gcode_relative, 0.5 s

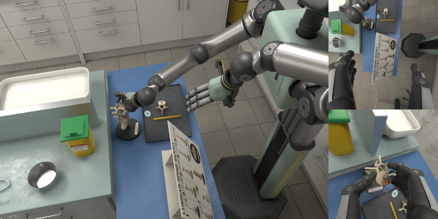R 738 -142 220, 56 -42 -72, -27 -91 32, 28, tips 0 -24 145, 23 18 146, 0 21 146, -23 25 147. L 393 147 541, 25 -26 -93, -97 -4 -25, 126, tips 0 76 145, 23 -74 147, 0 -74 147, -23 -74 147. Base. Camera 572 718 1274, -3 -61 -79, -99 10 -4

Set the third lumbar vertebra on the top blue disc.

T1 G91 G1 X0.3 Y0.0 Z-0.2 A0.0 B0.0 C0.0 S36.0
T1 M100 (thumb) 0.0 -10.3 1.2
T1 M100 (index) 0.0 4.3 0.4
T1 M100 (middle) 0.0 7.6 1.0
T1 M100 (ring) 0.0 10.8 1.3
T2 G91 G1 X0.4 Y0.0 Z-0.1
